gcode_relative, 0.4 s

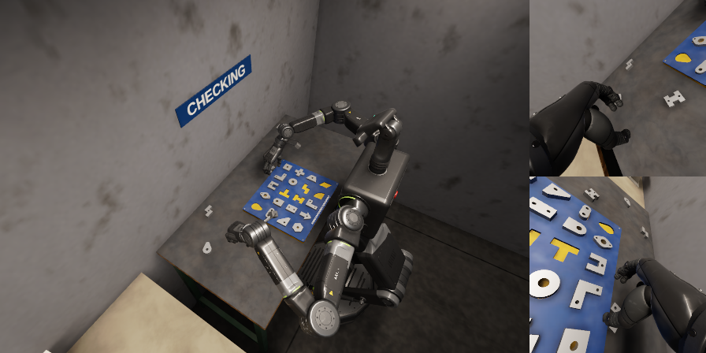R 494 -73 915, 0 1 -100, 22 97 0, 66, tips 15 6 124, 23 87 125, 6 87 125, -10 40 66, -22 39 59. L 332 420 1067, 0 0 -100, -98 18 0, 44, tips 15 -17 124, 24 -76 125, 7 -76 125, -10 -40 66, -21 -39 59. Base. Camera -47 797 2050, 37 -54 -76, -84 -54 -3

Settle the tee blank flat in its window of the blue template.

T1 G91 G1 X31.8 Y-28.0 Z-17.8 A-0.1 B0.2 C-4.9 S66.1
T2 G91 G1 X0.4 Y0.2 Z-0.2 A0.0 B0.0 C0.0 S43.4
